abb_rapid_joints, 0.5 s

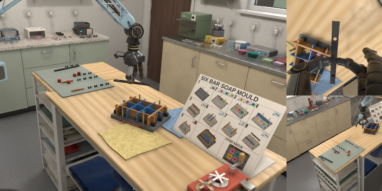R joints 30 49 -2 86 2 45 -53, 707 -399 144, 0 -1 -100, 94 35 -1, 10, tips 0 -19 158, 30 95 176, 0 15 160, -30 95 176. Torso joints 628. Camera -442 -1201 681, 77 49 -40, 55 -83 5
MoveAbsJ [30.1,48.6,-2.2,86.3,1.6,45.1,-53.0], vmax, fine, tool0;
g_MoveTo 10.2;
Set_thumb [0.0,-18.6,158.2];
Set_index [30.3,95.1,176.2];
Set_middle [0.0,14.8,160.3];
Set_ring [-30.3,95.2,176.4];
Set_torso [627.7];

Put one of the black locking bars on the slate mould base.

MoveAbsJ [35.1,55.5,-6.4,74.2,5.6,50.4,-44.0], vmax, fine, tool0;
g_MoveTo 0.0;
Set_thumb [0.0,-11.3,153.9];
Set_index [30.3,94.7,176.4];
Set_middle [0.0,3.4,154.0];
Set_ring [-30.3,95.1,176.4];
